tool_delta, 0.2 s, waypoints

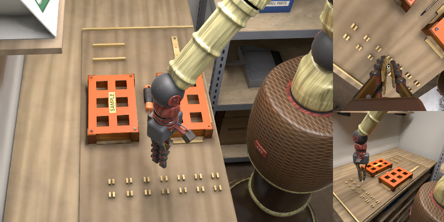R 46 1090 771, 0 100 -1, 62 1 79, 8. Base. Camera 1208, 4 75 66, 100 -5 0

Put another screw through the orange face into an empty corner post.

R498528494499499445492 B500500500
